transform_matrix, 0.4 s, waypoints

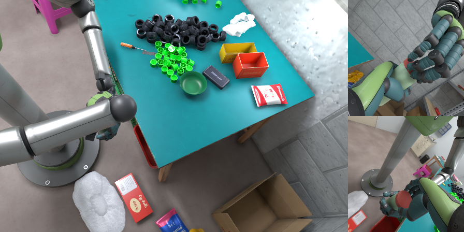R 475 83 186, 1 1 -100, -99 16 0, 45, tips 15 18 124, 21 78 125, 3 77 126, -12 71 122, -28 73 109. L 478 37 127, 3 -100 -1, -100 -3 -6, 5, tips 15 -33 122, 22 -58 123, 5 -47 122, -12 -51 120, -27 -66 108. Camera 782 -126 953, -12 41 -91, 86 49 10
right matrix: -0.158 -0.987 0.005 0.475 -0.987 0.158 0.010 0.083 -0.010 -0.004 -1.000 0.186; gripper: 0.045; thumb: 0.015 0.018 0.124; index: 0.021 0.078 0.125; middle: 0.003 0.077 0.126; ring: -0.012 0.071 0.122; little: -0.028 0.073 0.109
left matrix: -0.057 -0.998 0.032 0.478 -0.014 -0.031 -0.999 0.037 0.998 -0.057 -0.012 0.127; gripper: 0.005; thumb: 0.015 -0.033 0.122; index: 0.022 -0.058 0.123; middle: 0.005 -0.047 0.122; ring: -0.012 -0.051 0.120; little: -0.027 -0.066 0.108

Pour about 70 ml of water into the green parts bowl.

right matrix: 0.556 -0.831 0.005 0.476 -0.831 -0.556 0.004 0.082 0.000 -0.006 -1.000 0.190; gripper: 0.030; thumb: 0.019 0.056 0.111; index: 0.020 0.053 0.119; middle: 0.004 0.063 0.122; ring: -0.012 0.070 0.122; little: -0.028 0.072 0.109
left matrix: -0.050 -0.996 -0.071 0.475 -0.011 0.071 -0.997 0.038 0.999 -0.049 -0.014 0.128; gripper: 0.000; thumb: 0.018 -0.058 0.112; index: 0.021 -0.049 0.120; ring: -0.012 -0.050 0.119; little: -0.027 -0.065 0.108
